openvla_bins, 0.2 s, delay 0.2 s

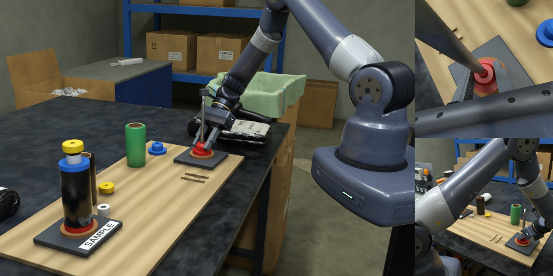R -17 20 1280, -46 86 -23, -75 -24 61, 34. Base. Camera 509, 3 -94 -33

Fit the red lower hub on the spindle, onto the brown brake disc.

129 128 128 128 128 128 121 128 128 128
